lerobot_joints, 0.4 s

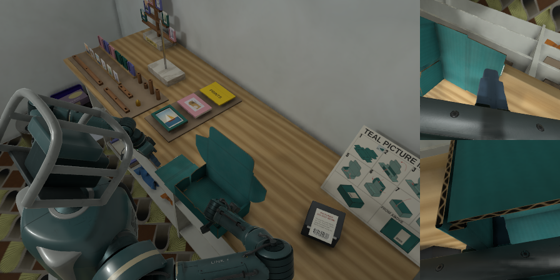R joints 92 32 -124 114 41 -61 101, 471 -120 875, 53 2 -85, -4 100 0, 9. L joints 48 81 -70 124 79 -48 43, 381 268 900, 28 -38 -88, 1 92 -39, 0. Torso joints 430. Base. Camera 11 -520 1941, 44 53 -73, 77 -64 0
{"right_j1.pos": 92.4, "right_j2.pos": 32.0, "right_j3.pos": -123.6, "right_j4.pos": 114.3, "right_j5.pos": 40.8, "right_j6.pos": -60.9, "right_j7.pos": 101.4, "right_grip.pos": 8, "left_j1.pos": 47.6, "left_j2.pos": 81.1, "left_j3.pos": -70.1, "left_j4.pos": 123.7, "left_j5.pos": 78.6, "left_j6.pos": -47.9, "left_j7.pos": 43.3, "left_grip.pos": 0, "t1.pos": 430.2, "forward.pos": 0.0, "left.pos": 0.0, "turn_left.pos": 0.0}

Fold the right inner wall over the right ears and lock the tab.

{"right_j1.pos": 91.0, "right_j2.pos": 31.8, "right_j3.pos": -124.1, "right_j4.pos": 113.5, "right_j5.pos": 38.6, "right_j6.pos": -60.3, "right_j7.pos": 102.4, "right_grip.pos": 0, "left_j1.pos": 44.0, "left_j2.pos": 85.3, "left_j3.pos": -71.2, "left_j4.pos": 116.4, "left_j5.pos": 99.3, "left_j6.pos": -42.8, "left_j7.pos": 21.5, "left_grip.pos": 0, "t1.pos": 429.5, "forward.pos": -0.2, "left.pos": 0.0, "turn_left.pos": 0.0}
